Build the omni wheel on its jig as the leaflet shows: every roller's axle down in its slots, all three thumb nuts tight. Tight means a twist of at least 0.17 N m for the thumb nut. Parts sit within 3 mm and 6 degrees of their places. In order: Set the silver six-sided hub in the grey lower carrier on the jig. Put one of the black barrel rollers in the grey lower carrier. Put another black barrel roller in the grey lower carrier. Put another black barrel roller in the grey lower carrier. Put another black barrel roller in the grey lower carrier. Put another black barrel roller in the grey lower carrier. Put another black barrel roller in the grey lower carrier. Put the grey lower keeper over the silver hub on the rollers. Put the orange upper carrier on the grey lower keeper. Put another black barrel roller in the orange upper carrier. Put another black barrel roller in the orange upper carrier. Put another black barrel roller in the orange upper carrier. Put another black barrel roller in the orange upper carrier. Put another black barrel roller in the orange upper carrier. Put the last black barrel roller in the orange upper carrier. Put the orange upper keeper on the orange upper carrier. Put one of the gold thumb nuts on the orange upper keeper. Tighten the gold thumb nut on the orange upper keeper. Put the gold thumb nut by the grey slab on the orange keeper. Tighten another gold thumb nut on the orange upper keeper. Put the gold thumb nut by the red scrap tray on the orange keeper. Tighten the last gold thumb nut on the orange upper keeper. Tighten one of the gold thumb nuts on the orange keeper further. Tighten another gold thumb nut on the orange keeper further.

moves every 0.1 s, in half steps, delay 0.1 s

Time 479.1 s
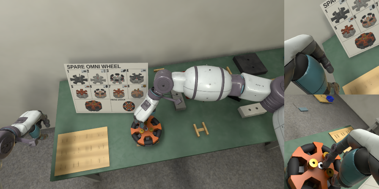C559 R498703328498600498423497436000t505545653i539570654m509555587e627643331 L391677310500600500513500401014t521466653i523418655m508446593e395628170

Rt507503500i496495499
Rt507503500i496496499
Rt508503499i496496498
Rt509503499i495496498
Rt510503498i495496497
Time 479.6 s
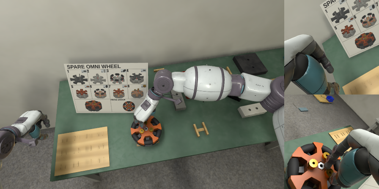C559 R497703328498600498423497436000t510545653i535571655m509555587e627643331 L391677310500600500513500401014t521466653i523418655m508446593e395628170

Rt510504498i494495497
Rt510505498i494495497
Rt509506498i495494498
Rt507506499
Rt503496500i499504500
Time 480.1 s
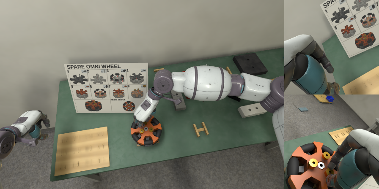C559 R497703328498600498423497436003t519541653i525574654m509555587e626643331 L391677310500600500513500401014t521466653i523418655m508446593e395628170

Rt501494500i500506500
Rt499495500i502505500
Rt493499500i507501500
Rt487504500i512496500
Rt486508500i513493500
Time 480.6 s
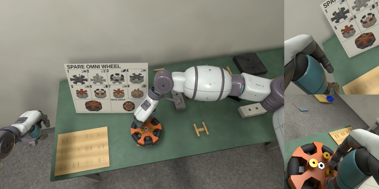C559 R498703328498600498423497436012t518535653i527580655m509555587e627643331 L391677310500600500513500401014t521466653i523418655m508446593e395628170

Rt490509500i508492500
Rt498508500i501492500
Rt505509500i496492499
Rt508509499i495491498
Rt507504500i496495499
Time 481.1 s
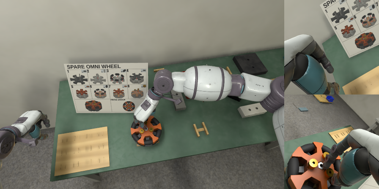C559 R498703328498600498423497436000t507547653i537569655m509555587e627643331 L391677310500600500513500401014t521466653i523418655m508446593e395628170

Rt507503500
Rt508502500i496496498
Rt509502499i495496497
Rt510502498i494497497
Rt511503499i494496498
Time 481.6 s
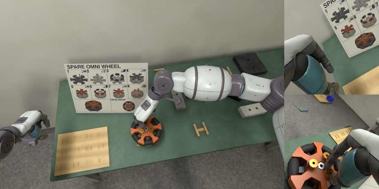C559 R498703328498600498423497436000t510544653i533571655m509555587e626643331 L391677310500600500513500401014t521466653i523418655m508446593e395628170

Rt511504499i494495498
Rt511505499i495494498
Rt511506498i497494498
Rt507506498i499494498
Rt505501499i500499499
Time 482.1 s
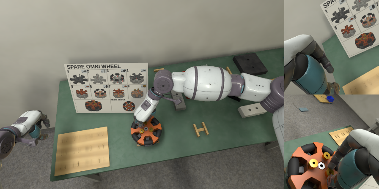C559 R497703328498600498423497436005t516540653i525575655m509555587e626643331 L391677310500600500513500401014t521466653i523418655m508446593e395628170

Rt503495500i499504499
Ri500505500
hold
hold
hold
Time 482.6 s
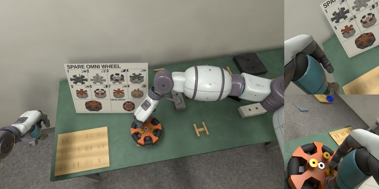C559 R498703328498600498423497436012t520535653i524580655m509555587e627643331 L391677310500600500513500401014t521466653i523418655m508446593e395628170

hold
Ri499500500m500500502
Rt501500500i499501500m499499505
Ri499501500m499499505
R500498500m500500502
R500486500m500500501
R500472500
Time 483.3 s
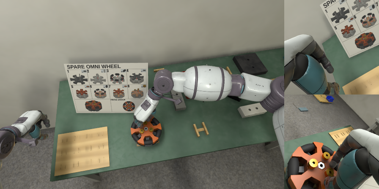C559 R498703328498600498423497436012t521535653i523581655m509554592e627643331 L391677310500600500513500401014t521466653i523418655m508446593e395628170

R500468500
R501474498
R500486500
hold
hold
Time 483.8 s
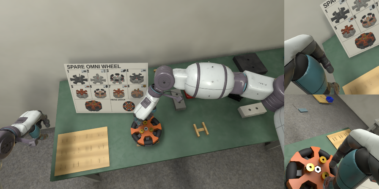C559 R498697328498600498423497436012t521535653i523581655m508554593e627641331 L391677310500600500513500401014t521466653i523418655m508446593e395628170

hold
Rt500498501i500503501m500500502
Rt500487502i500513502m499502514
Rt500475503i503524503m498520544
Rt500462500i505531501m500556556
Rt500465497i506530497m501569541
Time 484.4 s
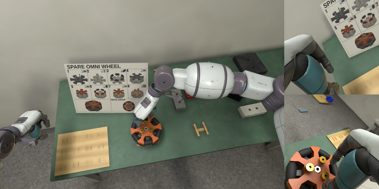C559 R498697328498600498423497436034t521522655i524596658m507557614e627641331 L391677310500600500513500401014t521466653i523418655m508446593e395628170

Ri508522496m502552515
Rt500490497i506512497m502522501
Rm501508499
hold
hold
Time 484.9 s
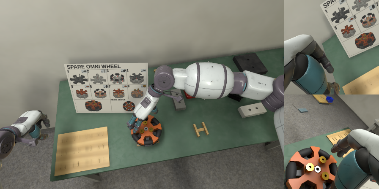C559 R498697328498600498423497436119t521487652i534629654m509629655e627641331 L391677310500600500513500401014t521466653i523418655m508446593e395628170

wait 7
Rt500507502i500499501m500499500
R500500500500498500500t500511502i500495501m500495500
Rt500513502i500492501m500492500
Rt500512500i500491500m500490500
R500500500500498500500t500510500i500491500m500490500
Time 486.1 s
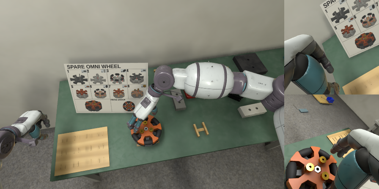C559 R498697328498600498424497436107t521497654i534623655m509625655e626641331 L391677310500600500513500401014t521466653i523418655m508446593e395628170

Rt500508500i500491500m500490500
Rt500508500i500490500m500490500
R500500500500498500500t500510500i500489500m500489500
Rt500509500i500490500m500489500
Rt500508500i500490500m500489500
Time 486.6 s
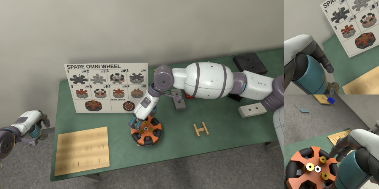C559 R498697328498600498424497435075t521512654i534607655m509608655e626641331 L391677310500600500513500401014t521466653i523418655m508446593e395628170

R500500500500498500500t500508500i500490500m500490500
Rt500508500i500489500m500490500
R500500500499498502500t500509500i500489500m500489500
Rt500509500i500489500m500489500
R500500500500498500500t500510500i500494500m500493500
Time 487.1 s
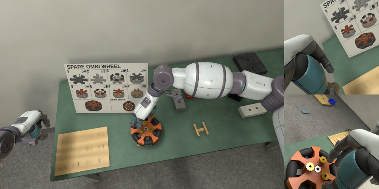C559 R497697328497600498426497433044t521525654i534590655m509591655e626642331 L391677310500600500513500401014t521466653i523418655m508446593e395628170

Rt500504500i500494500m500495500
R499500497500498500500t500505500m500496500
Rt500503499i500497499m500498499
R500500500t500502500m500499500
R500500500500498500500t500501500m500499500e500494500
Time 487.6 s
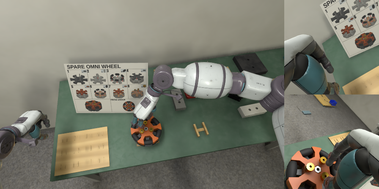C559 R497697328497600498427496432025t521535654i534580655m509581654e626642331 L391677310500600500513500401014t521466653i523418655m508446593e395628170

R500500500
hold
hold
hold
R500500500500498500500
hold
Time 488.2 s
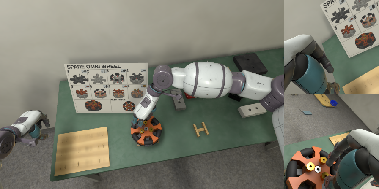C559 R498697328497600498427496431024t521536654i534580654m509580654e625641331 L391677310500600500513500401014t521466653i523418655m508446593e395628170

hold
hold
hold
R503514502499500502500
R505528503
R505534503
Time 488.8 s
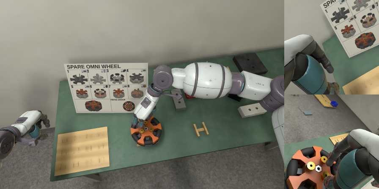C559 R498699328497600497428496431024t521536654i534580654m509580654e625642331 L391677310500600500513500401014t521466653i523418655m508446593e395628170

R502526501
R500514500
hold
Rt500503500m500498500
R500502500t500506500i500497501m500495500
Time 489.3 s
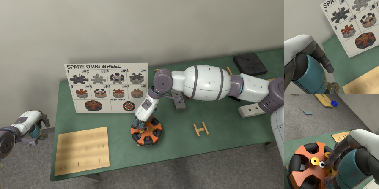C559 R498703328497600497428495431023t521536654i534580654m509580654e626646331 L391677310500600500513500401014t521466653i523418655m509446593e395628170

Rt500506500
Rt500506499i500495500m500495500
Rt500506500i500494500m500495500
Rt500501500i500498500m500499500
Rt500506498i499497499m500498499
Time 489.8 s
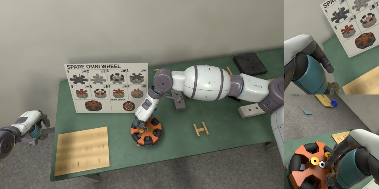C559 R498703328496600497428495431011t521542654i534575655m509573655e626646331 L391677310500600500513500401014t521466653i523418655m508446593e395628170

Rt501512497i499493498m500495498
Rt501514496i499492498m500494498
hold
Rm500495498
hold
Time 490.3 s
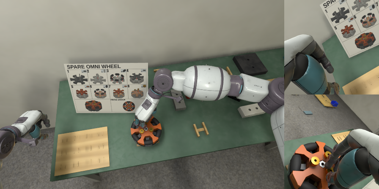C559 R498703328497600497428495431005t520546653i534572655m509571654e626646331 L391677310500600500513500401014t521466653i523418655m508446593e395628170

Rt503509497i499496498
Rt503510497i498495498
Rt503509498i499496499
hold
Rt503510497
Rt503511497i498494498
R500500500m500496499
hold
Rm500496498
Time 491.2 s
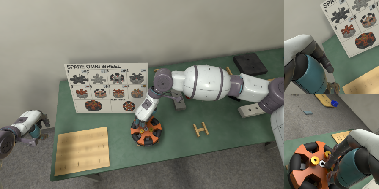C559 R498703329497600497428496431002t519548653i534572655m509569654e626646331 L391677310500600500513500401014t521466653i523418655m508446593e395628170

hold
hold
Rt503511497i498493498
hold
R500500500
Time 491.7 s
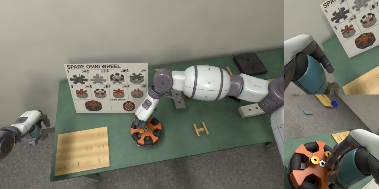C559 R498703329496600497428495431001t519548653i534572655m509568653e626646331 L391677310500600500513500401014t521466653i523418655m508446593e395628170

Rm500497499
hold
Rt503509497m500498499
Rt503502499i499498499m500503500
Rt502492500i499504499m501510501
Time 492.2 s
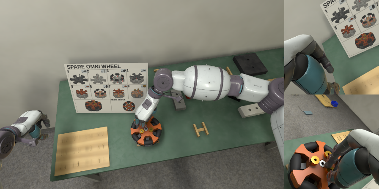C559 R498703329496600497428495431001t519548653i534573655m508567653e626646331 L391677310500600500513500401014t521466653i523418655m508446593e395628170

Rt502488501i500507500m501513502
Rt501488501i499507500m501512502
Rm500506501
Rt500497500i500501500m500501500
hold
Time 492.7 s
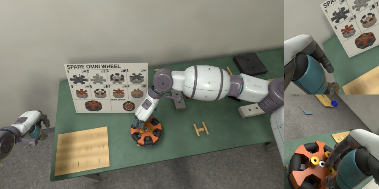C559 R498703329497600497428495431024t521536653i533581655m509582655e626646331 L391677310500600500513500401014t521466653i523418655m509446593e395628170

R499500497
R497498493
R495498492
hold
R499500497
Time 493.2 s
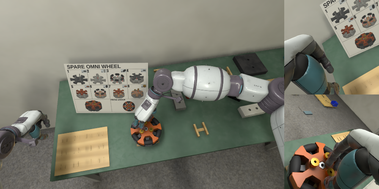C559 R498703328497600497428496431025t521535653i534581655m509581655e626646331 L391677310500600500513500401014t521466653i523418655m508446593e395628170

hold
R500502500t500503500i500496500m500496500
Rt500506500i500494500m500494500
R500502500i500494500m500494500
Rt500499500i500493500m500494500
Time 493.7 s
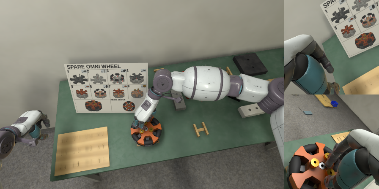C559 R498703328497600497428495431017t521538654i534576655m509576655e626646331 L391677310500600500513500401014t521466653i523418655m508446593e395628170

Rt500498500i500494500m500494500
Ri500493500m500494500
Rt501505499i499498499m500498499
Rt501512498i499496498m499496498
Rt501516496i499494497m499495497
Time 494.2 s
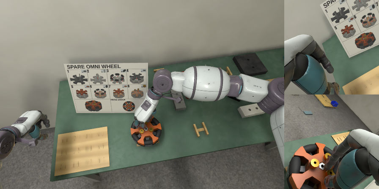C559 R498703327497600497428496431009t521540653i533568654m509570655e626646331 L391677310500600500513500401014t521466653i523418655m508446593e395628170

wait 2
Rm500495498
hold
Ri498496499
hold
Rt503518495i498493498m500492496
Rt504524492i498489496m499488494
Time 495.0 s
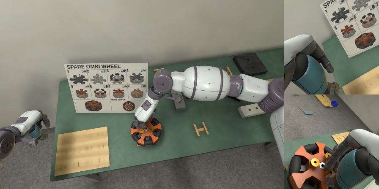C559 R498703327497600497428495431009t521540653i534568655m509571655e626646331 L391677310500600500513500401014t521466653i523418655m508446593e395628170

R498502499500506500500t504525492
R498500499499516502500
R498500499499528502500
R498500499500540500500e534478495
R498500499500550500500
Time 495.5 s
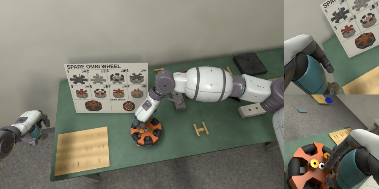C559 R498703328496600497421495439009t520540653i535567655m508571655e629645330 L391677310500600500513500401014t521466653i523418655m508446593e395628170

R497500498499556502500e537460493
R497500498499556502500
R496500500499556502500t508526492m500486494
R496500500499556502500t505523492m500487494e514444492
R497500498499556502500t502520493i498495498m499489495
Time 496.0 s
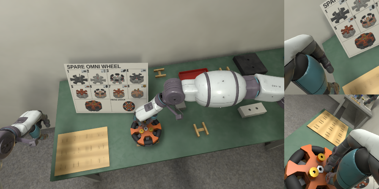C559 R498703327496600499402496483000t522545652i533561653m509569654e637635329 L391677310500600500513500401014t521466653i523418655m508446593e395628170

R495500497500556500500t502520493m499488494
R494500499502556501500i498495498
R494500499502556501500
R496502500500556500500
R496500502500556500500t500521492m498485493e475502506 Le500498500
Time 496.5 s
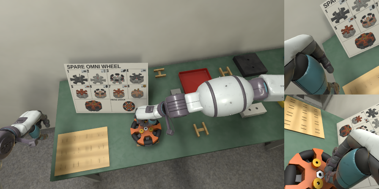C559 R498703327496600501406496534000t523546653i532558651m510572655e637626328 L391677310500600500513500401014t521466653i523418655m508446593e395628170

R496500502500558500500
R496500502500558500500i500501500e458498507
R498502503501558498500i500499500
R498502503501548498500
R498502503501528498500
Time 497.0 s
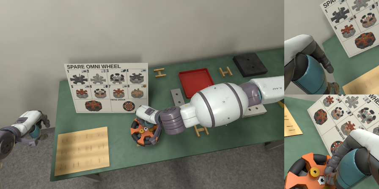C559 R497703327496600502435496576001t519544653i531556650m508574656e629626329 L391677310500600500513500401014t521466653i523418655m508446593e395628170

hold
Rt506523492i500502501m500481491
hold
R499502502500500500500
hold
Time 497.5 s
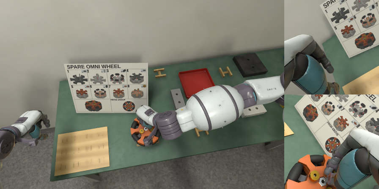C559 R498703327497600503444495583002t518543653i531555650m510576657e626626330 L391677310500600500513500401014t521466653i523418655m508446593e395628170

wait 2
Rt505517495m498485494
Rt501505499i500501500m499495499
Rt500499500m501500500
R499502502m501501500
Ri500502500
Rt501500499m500500499
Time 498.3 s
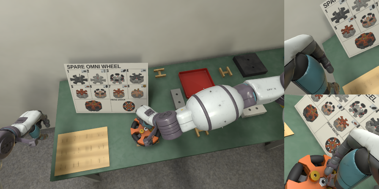C559 R497703327496600503444495583005t517541653i531555650m510579658e626627330 L391677310500600500513500401014t521466653i523418655m508446593e395628170

Rt501498499i501505501m500503499
Rt502494500i502515503m500504498
Rt503492500i503525504m499505497
Rt503496501i503528505m499501498
Rt502500500i502527504m499498499
Rt501501501i500505502
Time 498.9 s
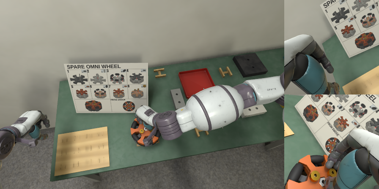C559 R497703327497600503444495583026t521534653i534578653m509583654e626627330 L391677309500600500513500401014t521466653i523418655m508446593e395628170

R500498500t500501500i500495500m500498500
R498492499
R497486501i500496500
R498478503
R499472502
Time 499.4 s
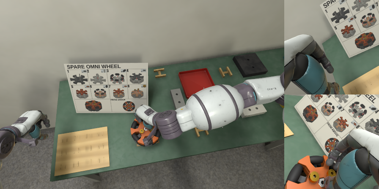C559 R497702327497600503444495583025t521536653i534581654m509580654e626626330 L391677310500600500513500401014t521466653i523418655m508446593e395628170

R500480500
hold
hold
R500500500501498498500
R500500500501490498500e510496499
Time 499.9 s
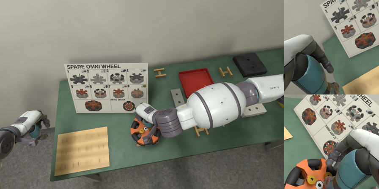C559 R497698327497600503444495583024t521536653i534580655m509580654e626624329 L391677310500600500513500401014t521466653i523418655m508446593e395628170

R500500500500478500500
R502500501500464500500e534500495
R503500502500454500500
R503500502500446500500
R502502501498442499500e535500493 Le500500500
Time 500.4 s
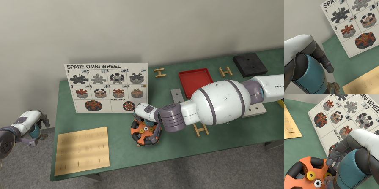C559 R497698328497600503426496567024t521536653i534580655m509580654e632624328 L391677310500600500513500401014t521466653i523418655m508446593e395628170

R501500503498440499500
R500500500500440500500
R502502501499440502500
R501502503497440501500
R501502503497440501500
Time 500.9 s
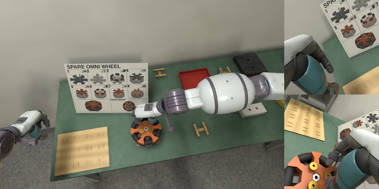C559 R498698327498600502402497518024t521536653i534580655m509580654e638625327 L391677310500600500513500401014t521466653i523418655m508446593e395628170

R500504500498440499500e490544508
R500504500500442500500
R500504500499442502500
R502504501497440501500e461546509
R502506501498442499500
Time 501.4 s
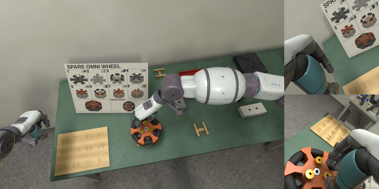C559 R498699327497600500406497465024t521536653i534580655m509580654e635637329 L391677310500600500513500401014t521466653i523418655m508446593e395628170

R498506499498452499500
R498512499498464499500
R500516500498478499500
R501522498i500498500m500499500
R500516500501498498500t500504500i500495500m500495500e494500501
